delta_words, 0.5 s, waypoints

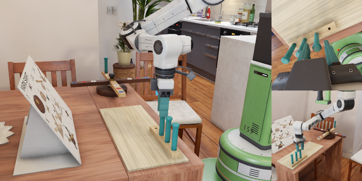R 102 363 857, 0 100 0, -4 0 100, 39. Base. Camera 485, 1 32 95, 100 -2 0

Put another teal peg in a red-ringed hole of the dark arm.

R down 11 tipaway 0 close 25 B500500500
